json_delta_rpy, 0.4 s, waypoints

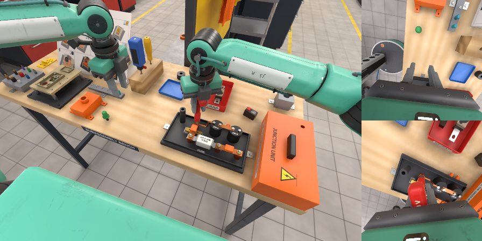R 528 101 119, 1 -1 -100, 52 -85 1, 21. L 482 355 170, 0 0 -100, 100 -7 0, 34. Base. Camera 128 27 540, 60 20 -77, 32 -95 0

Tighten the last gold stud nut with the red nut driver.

{"right": {"position": {"x": -0.1, "y": 2.0, "z": -0.1}, "rotation": {"roll": 0.3, "pitch": 0.3, "yaw": -54.3}, "grip": 0.00}, "left": {"position": {"x": -0.1, "y": 0.2, "z": -0.6}, "rotation": {"roll": 0.0, "pitch": 0.0, "yaw": -0.5}}, "base": {"forward": 0.0, "left": 0.1, "turn_left": 0.0}}
